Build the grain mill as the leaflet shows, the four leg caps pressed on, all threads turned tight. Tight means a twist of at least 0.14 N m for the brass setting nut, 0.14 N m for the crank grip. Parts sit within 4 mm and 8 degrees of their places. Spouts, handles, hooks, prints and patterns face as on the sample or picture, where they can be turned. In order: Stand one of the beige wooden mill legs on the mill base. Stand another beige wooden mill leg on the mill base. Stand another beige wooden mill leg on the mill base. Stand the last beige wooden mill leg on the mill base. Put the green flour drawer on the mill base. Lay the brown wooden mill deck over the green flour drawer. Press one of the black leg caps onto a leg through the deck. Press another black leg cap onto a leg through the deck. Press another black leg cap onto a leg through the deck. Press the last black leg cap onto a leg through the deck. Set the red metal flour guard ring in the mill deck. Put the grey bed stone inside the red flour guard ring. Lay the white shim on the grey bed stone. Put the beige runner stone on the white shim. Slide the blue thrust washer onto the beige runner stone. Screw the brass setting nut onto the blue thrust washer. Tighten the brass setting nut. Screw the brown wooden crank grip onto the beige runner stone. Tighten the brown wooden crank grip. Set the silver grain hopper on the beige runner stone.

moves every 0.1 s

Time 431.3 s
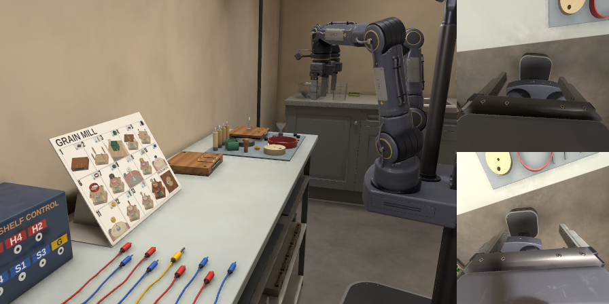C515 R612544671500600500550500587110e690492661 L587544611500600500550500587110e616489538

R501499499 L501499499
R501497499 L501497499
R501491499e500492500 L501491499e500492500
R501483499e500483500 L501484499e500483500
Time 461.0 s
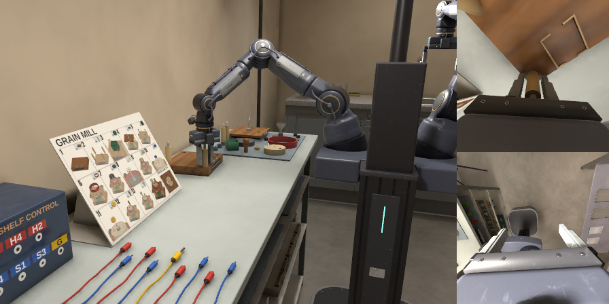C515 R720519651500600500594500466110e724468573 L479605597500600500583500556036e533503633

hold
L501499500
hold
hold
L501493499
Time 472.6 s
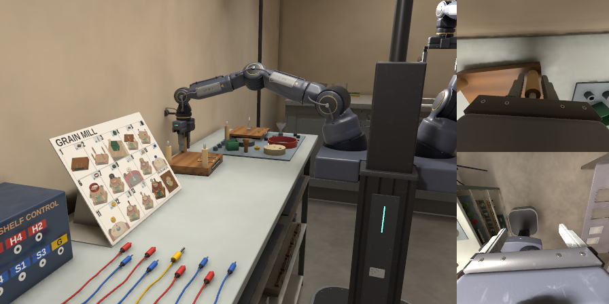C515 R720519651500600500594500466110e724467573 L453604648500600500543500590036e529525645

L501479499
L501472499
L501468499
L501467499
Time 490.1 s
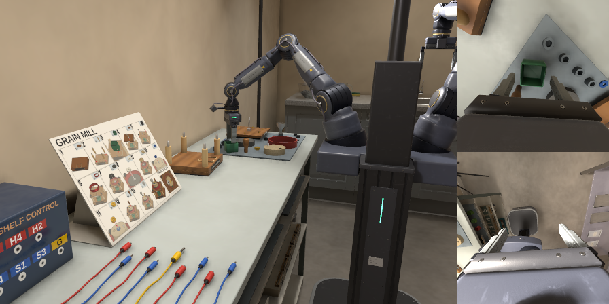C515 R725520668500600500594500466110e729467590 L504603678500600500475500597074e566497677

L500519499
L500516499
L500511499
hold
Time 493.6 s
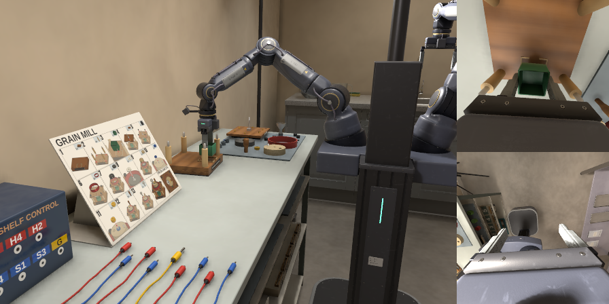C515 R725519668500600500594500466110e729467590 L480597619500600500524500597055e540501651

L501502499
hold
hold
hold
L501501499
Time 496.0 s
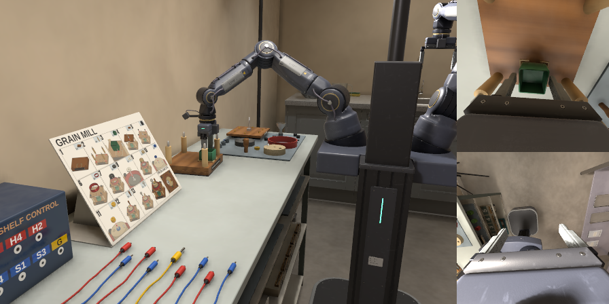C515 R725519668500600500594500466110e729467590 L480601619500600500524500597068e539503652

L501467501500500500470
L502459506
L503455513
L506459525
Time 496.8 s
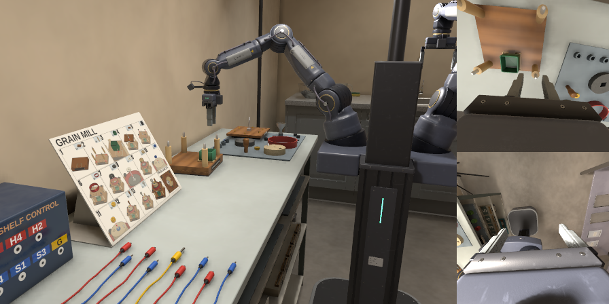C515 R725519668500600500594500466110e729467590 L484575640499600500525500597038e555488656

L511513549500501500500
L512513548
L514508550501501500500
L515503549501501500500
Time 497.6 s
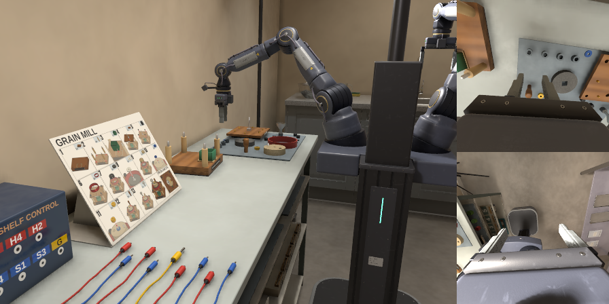C515 R725520668500600500594500466110e729467590 L495580684500600499527501596038e566490670

L518499548
L519500548500501500500
L520500548
L521499547500501500500
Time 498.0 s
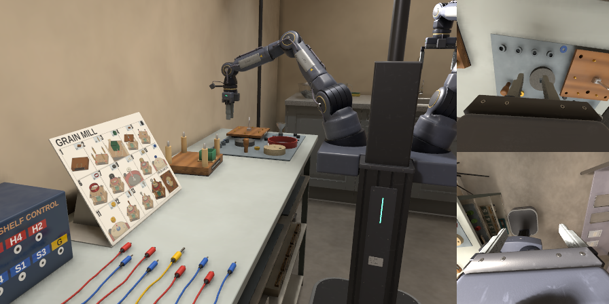C515 R725520668500600500594500466110e729467590 L503581706499600499528501596038e571494677

L522499548
L522500547501501500500
L523500547
L525499547501501499500
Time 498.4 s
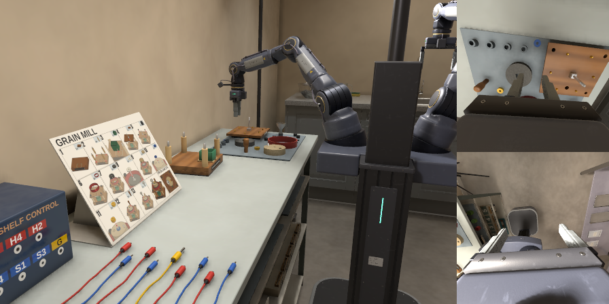C515 R725520668500600500594500466110e729467590 L513581727500600500530500596038e575500684

L525499546
L526500547500501500500
L525500545
L522501537501501500500
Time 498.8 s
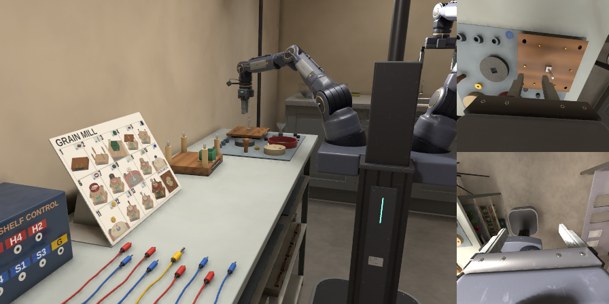C515 R725520668500600500594500466110e729467590 L522581745500600499531501595038e576510691

L518503529501501500500
L511506517
L505510507
L502507501
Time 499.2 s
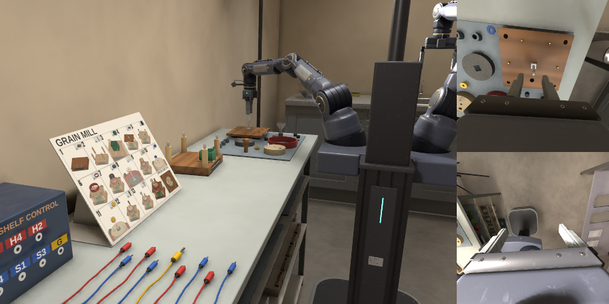C515 R725520668500600500594500466110e729467590 L528583756500600500532500595038e576517694

hold
hold
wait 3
L500498498
hold
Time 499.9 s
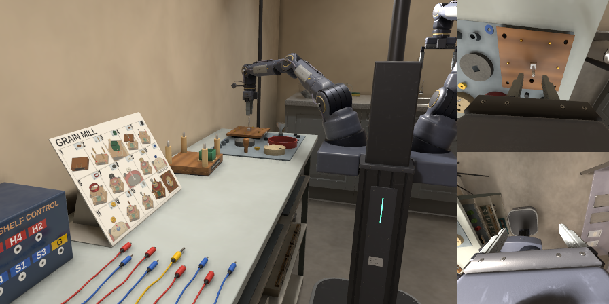C515 R725520668500600500594500466110e729467590 L528585756500600500532500595038e576517694

hold
hold
L501505499
L501513500e502509505
L501525500e503513506
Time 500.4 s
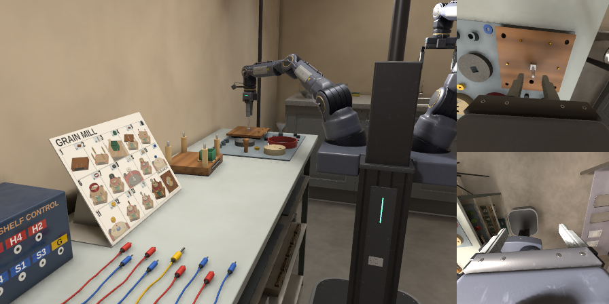C515 R725520668500600500594500466110e729467590 L528587756500600500532500595038e576518695

L501533499e502515506
L501535498
L501532498
L500523499
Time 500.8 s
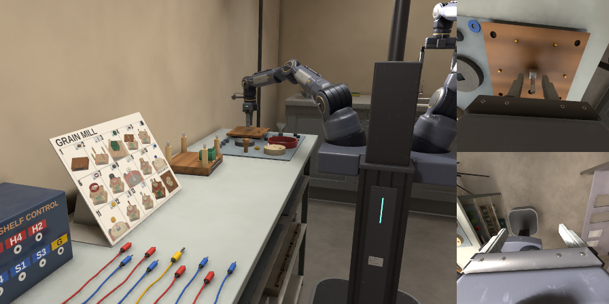C515 R725520668500600500594500466110e729467590 L529602756500600500532500595038e577524697

L500515499
L500506499
hold
hold
L501498499500500500470
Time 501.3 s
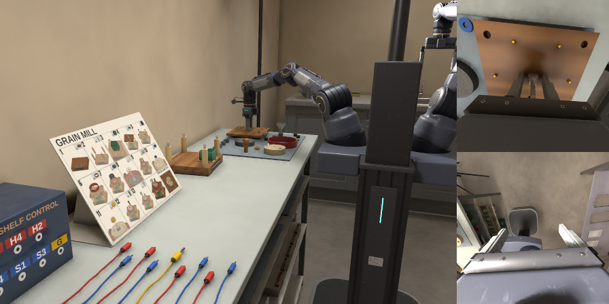C515 R725520668500600500594500466110e729467590 L528606757500600500532500595038e576527698

hold
hold
hold
hold
hold
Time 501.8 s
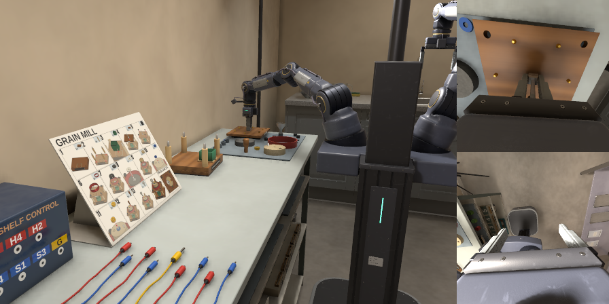C515 R725520668500600500594500466110e729467590 L528606756500600500532500595020e576527698

hold
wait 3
L500492498
L500486497
L496482489
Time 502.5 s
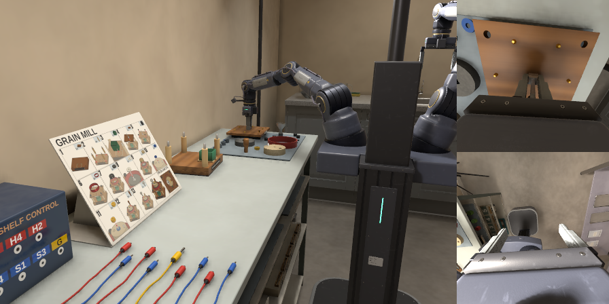C515 R725520668500600500594500466110e729467590 L528604756500600500532500595020e576525697

L491480478
L485480466
L482483458500499500500
L479484454e499472487
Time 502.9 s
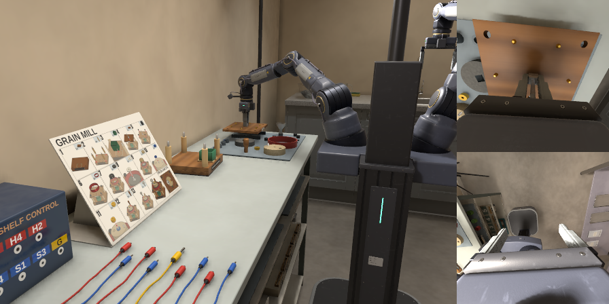C515 R725520668500600500594500466110e729467589 L522598743500600500531500595020e577513693

L478484453500499500500
L479484453
L478483452500499500500
L479483453
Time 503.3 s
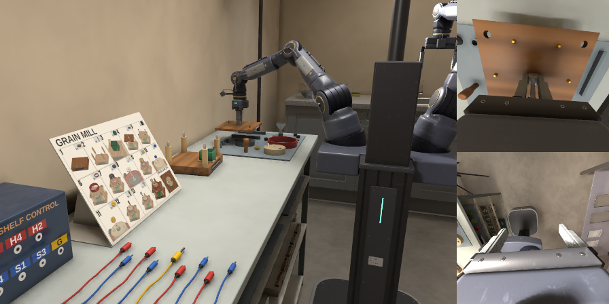C515 R725520668500600500594500466110e729467590 L513592724500600500530500595020e574502686

L478484451
L479484453499499500500
L479484453
L479484452500498501500
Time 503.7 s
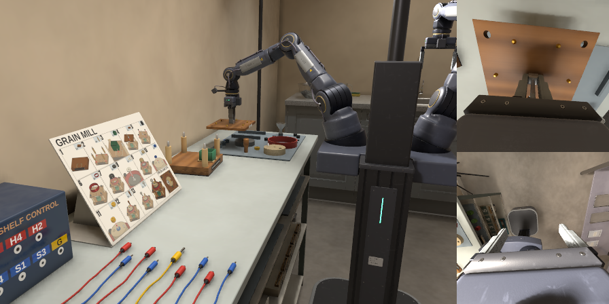C515 R725520668500600500594500466110e729467590 L503585703500600500529500596020e570494677

L479484453e491490484
L479485453500499500500
L479486453
L478487451500499500500
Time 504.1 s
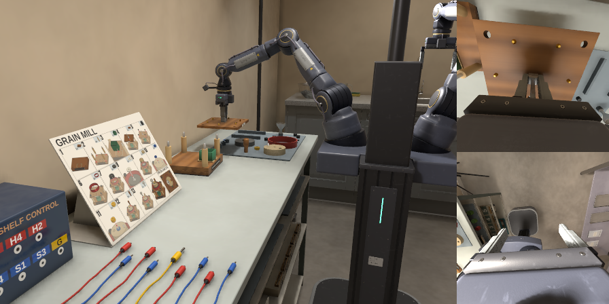C515 R725520668500600500594500466110e729467590 L494580683500600500528500596020e565490670

L478489451
L478490451500499500500
L478491451
L478493452500499501500
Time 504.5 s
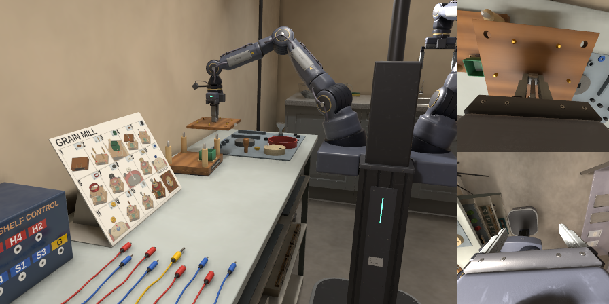C515 R725520668500600500594500466110e729467590 L484577663501600500527500596020e557490663

L478494451
L478496451499498500500e478512489
L478497451e477515488
L478497451e476515484
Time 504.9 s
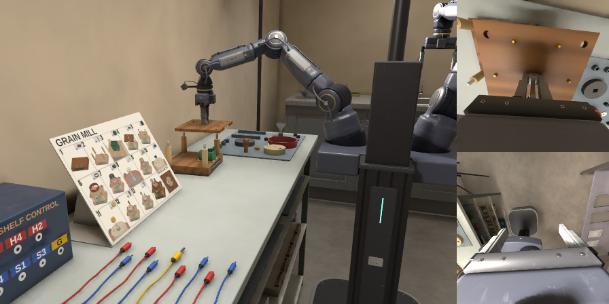C515 R725520668500600500594500466110e729467590 L475575642500600499525500597020e548495657

L479497453500499501500e476515481
L482498459e479514482
L486501467
L492505480
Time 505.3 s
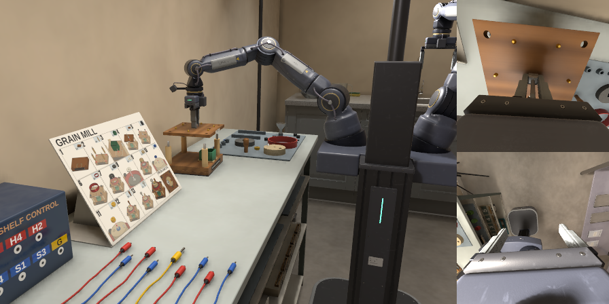C515 R725519668500600500594500466110e729467590 L467575626500600500524500597020e539501649

L497508491
L500505497
L501501499
hold
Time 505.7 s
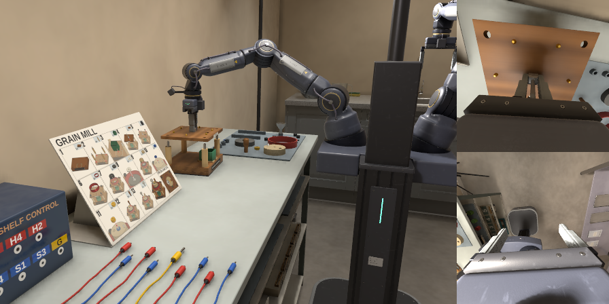C515 R725519668500600500594500466110e729467590 L465579622500600499524501597020e538503648

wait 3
L501498500501500500500
hold
hold
L502500499
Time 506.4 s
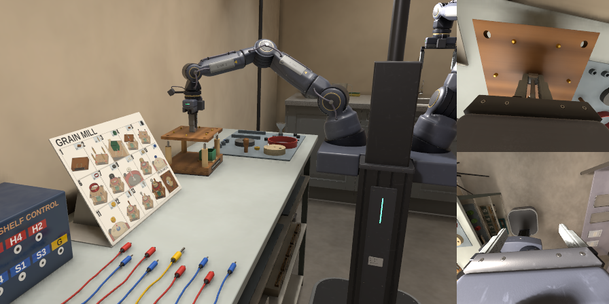C515 R725519668500600500594500466110e729467590 L465579622500600500524500597020e537503648

L502501499
L501502500
L501503500
L501503499
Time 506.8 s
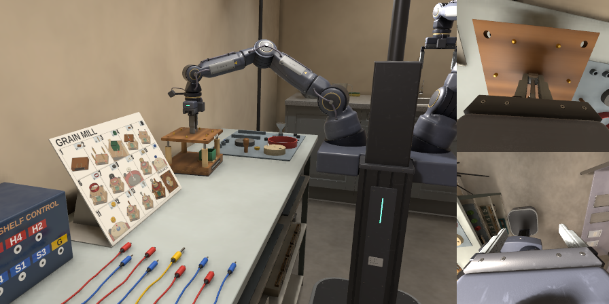C515 R725519668500600500594500466110e729467590 L466580622500600500524500597020e537503648

L501502499
L500501499
L501501499
L501500499
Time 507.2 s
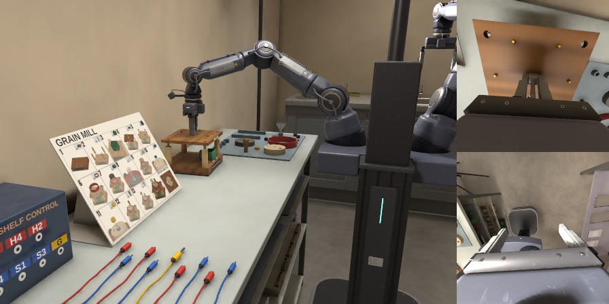C515 R725519668500600500594500466110e729467590 L466582622500600500524500597020e537504649

hold
hold
L501503499
L501508499
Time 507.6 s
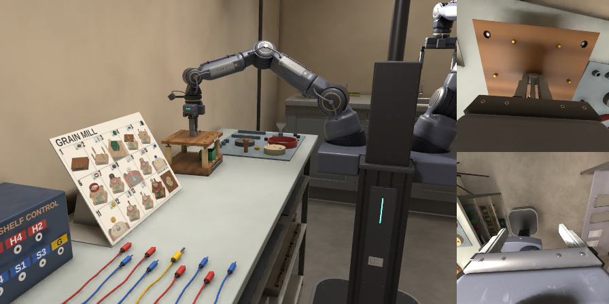C515 R725519668500600500594500466110e729467590 L466584622500600500524500597020e537504649

L501509499
L501507499
L501503499
hold
hold
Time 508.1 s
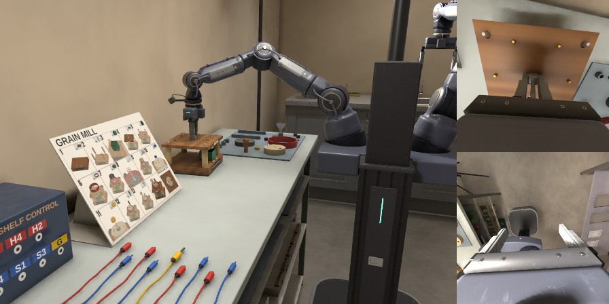C515 R725519668500600500594500466110e729467590 L466587622500600500524500597020e536506649

L501500500500500500512
hold
hold
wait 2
L501500499
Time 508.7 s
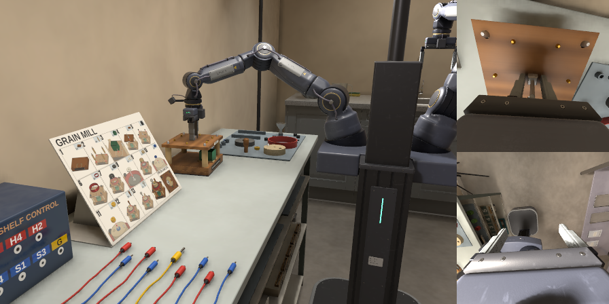C515 R725520668500600500594500466110e729467590 L466587623500600500524500597032e536506649

hold
hold
hold
L500491499
L500483499
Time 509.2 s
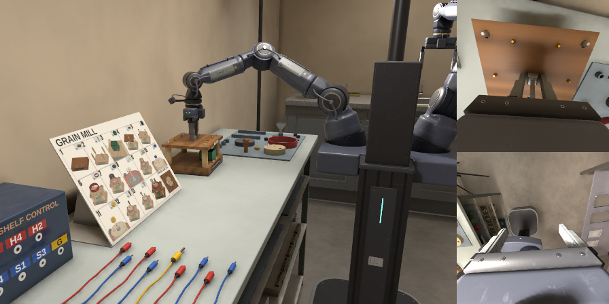C515 R725520668500600500594500466110e729467590 L466586622500600500524500597032e536505649

L501473499
L501467499
L501462499
L501464499
